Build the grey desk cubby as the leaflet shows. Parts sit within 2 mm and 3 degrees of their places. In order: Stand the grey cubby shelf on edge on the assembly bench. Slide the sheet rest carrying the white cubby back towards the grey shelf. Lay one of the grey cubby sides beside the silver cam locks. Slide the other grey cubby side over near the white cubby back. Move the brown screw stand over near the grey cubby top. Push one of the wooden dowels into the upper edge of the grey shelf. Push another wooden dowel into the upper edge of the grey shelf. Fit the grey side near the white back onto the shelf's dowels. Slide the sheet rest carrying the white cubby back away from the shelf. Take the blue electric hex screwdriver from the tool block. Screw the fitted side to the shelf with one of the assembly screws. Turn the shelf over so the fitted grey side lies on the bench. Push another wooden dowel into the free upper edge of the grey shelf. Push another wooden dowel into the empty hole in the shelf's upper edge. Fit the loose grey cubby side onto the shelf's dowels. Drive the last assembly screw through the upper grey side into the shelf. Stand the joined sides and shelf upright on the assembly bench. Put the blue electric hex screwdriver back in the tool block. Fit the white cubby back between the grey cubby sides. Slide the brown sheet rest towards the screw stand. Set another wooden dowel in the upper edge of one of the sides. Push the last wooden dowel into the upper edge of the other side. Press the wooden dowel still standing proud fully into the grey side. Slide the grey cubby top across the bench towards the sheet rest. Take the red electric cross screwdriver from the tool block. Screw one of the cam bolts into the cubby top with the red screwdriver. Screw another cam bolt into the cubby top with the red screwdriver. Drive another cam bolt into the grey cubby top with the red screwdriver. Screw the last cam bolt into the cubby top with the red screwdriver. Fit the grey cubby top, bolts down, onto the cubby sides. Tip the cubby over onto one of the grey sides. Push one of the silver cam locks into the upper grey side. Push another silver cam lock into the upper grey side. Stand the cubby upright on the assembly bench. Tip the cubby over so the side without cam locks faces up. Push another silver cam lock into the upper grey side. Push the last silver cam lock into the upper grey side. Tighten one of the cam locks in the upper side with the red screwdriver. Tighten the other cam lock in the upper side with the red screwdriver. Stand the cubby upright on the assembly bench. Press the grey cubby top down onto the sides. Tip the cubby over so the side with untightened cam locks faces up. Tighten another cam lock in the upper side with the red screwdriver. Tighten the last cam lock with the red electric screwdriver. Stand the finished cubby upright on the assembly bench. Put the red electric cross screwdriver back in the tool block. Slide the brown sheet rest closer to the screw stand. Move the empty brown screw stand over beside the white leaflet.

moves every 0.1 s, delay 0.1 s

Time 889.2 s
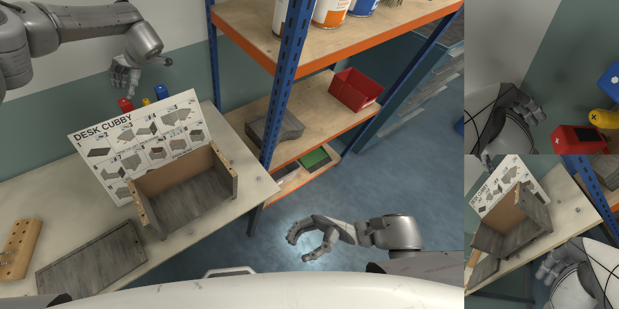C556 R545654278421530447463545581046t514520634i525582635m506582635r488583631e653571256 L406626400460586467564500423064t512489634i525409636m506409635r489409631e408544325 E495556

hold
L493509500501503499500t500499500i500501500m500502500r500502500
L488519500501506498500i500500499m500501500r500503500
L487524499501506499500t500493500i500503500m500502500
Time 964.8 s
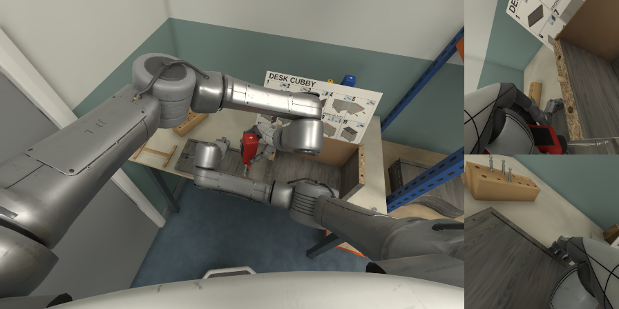C556 R483693369499600497526503597104t506463616i525637618m507636618r488636615e551629298 L516648350449585486522497402035t514478634i524426635m506426635r489425631e469565325 E495556

Rt499507505 Lt500450478
Rt499507505 Lt500450478
Rt499507505 Lt500450478
Rt499507505 Lt500450478
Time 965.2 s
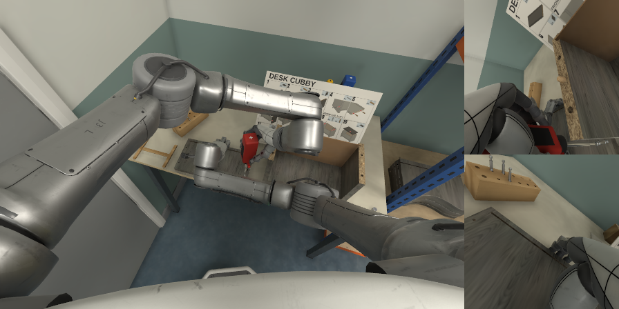C556 R483693369499600497526503597104t506463616i525637618m507636618r488636615e551629298 L516648350449585486522497402035t514478634i524426635m506426635r489425631e469565325 E495556

Rt499507505 Lt500450478
Rt499507505 Lt500450478
Rt499507505 Lt500450478
Rt499507505 Lt500450478
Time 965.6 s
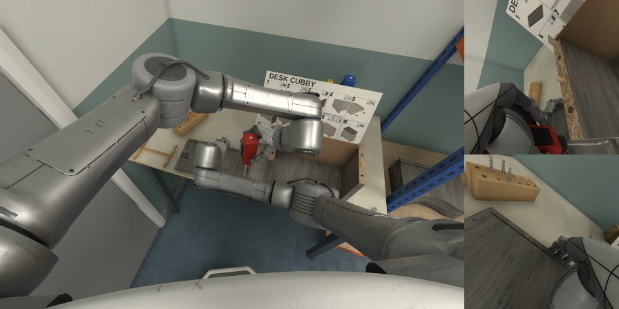C556 R483693369499600497526503597104t506463616i525637617m507636618r488636615e551629298 L516648350449585486522497402035t514478634i524426635m506426635r489425631e469565325 E495556

Rt499507505 Lt500450478
Rt499507505 Lt500450478
Rt499507505 Lt500450478
Rt499507505 Lt500450478
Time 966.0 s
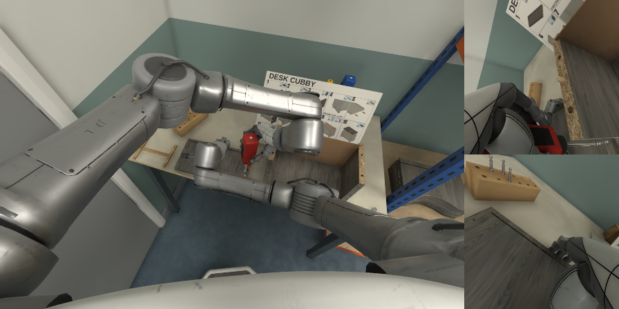C556 R483693369499600497526503597104t506463616i525637618m507636618r488636615e551629298 L516648350449585486522497402035t514478634i524426635m506426635r489425631e469565325 E495556

Rt499507505 Lt500450478
Rt499507505 Lt500450478
Rt499507505 L500501500t500450478
Rt499507505 L501501500t500450478m500514495
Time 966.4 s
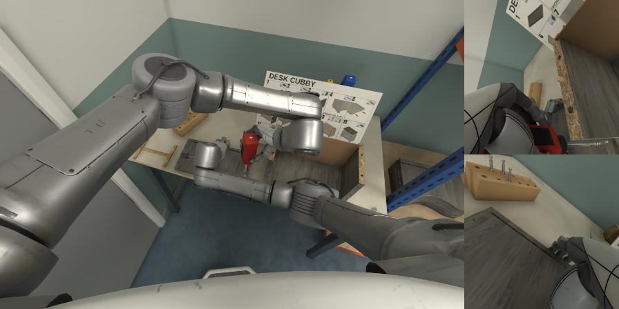C556 R483693369499600497526503597104t506463616i525637618m507636618r488636615e551629298 L516648350449585486522497402035t514478634i524426635m506426635r489425631e469565325 E495556

Rt499507505 Lt500450478
Rt499507505 L501501499t500450478
Rt499507505 L501501499t500450478
Rt499507505 Lt500450478
